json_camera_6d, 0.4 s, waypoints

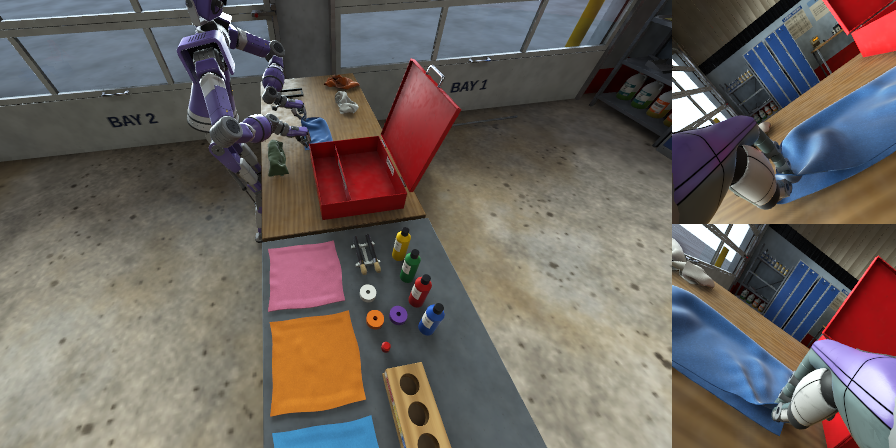R -149 -415 1462, 35 55 76, 92 -36 -17, 0, tips 15 40 125, 17 50 125, 6 45 63, -10 43 56. L -188 -609 1625, 35 55 75, -92 36 16, 0, tips 13 -43 122, 21 -51 124, 6 -45 63, -10 -43 56. Base. Camera 1734, -2 -64 -76
{"right": {"position": [-0.149, -0.415, 1.462], "rotation": [-0.177, -0.753, 0.634, 0.919, -0.356, -0.166], "gripper": 0.000, "thumb": [0.015, 0.040, 0.125], "index": [0.017, 0.050, 0.125], "middle": [0.006, 0.045, 0.063], "ring": [-0.010, 0.043, 0.056]}, "left": {"position": [-0.188, -0.609, 1.625], "rotation": [0.181, 0.750, -0.636, -0.918, 0.361, 0.164], "gripper": 0.000, "thumb": [0.013, -0.043, 0.122], "index": [0.021, -0.051, 0.124], "middle": [0.006, -0.045, 0.063], "ring": [-0.010, -0.043, 0.056]}, "base": [0.000, 0.000, 0.000]}

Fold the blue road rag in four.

{"right": {"position": [-0.154, -0.413, 1.461], "rotation": [-0.171, -0.751, 0.638, 0.918, -0.356, -0.173], "gripper": 0.000, "thumb": [0.017, 0.063, 0.115], "index": [0.021, 0.029, 0.116], "middle": [0.006, 0.044, 0.063], "ring": [-0.010, 0.043, 0.056]}, "left": {"position": [-0.192, -0.609, 1.627], "rotation": [0.181, 0.750, -0.636, -0.918, 0.361, 0.165], "gripper": 0.000, "thumb": [0.017, -0.056, 0.116], "index": [0.020, -0.037, 0.117], "middle": [0.006, -0.045, 0.063], "ring": [-0.010, -0.042, 0.056]}, "base": [0.000, 0.000, 0.000]}
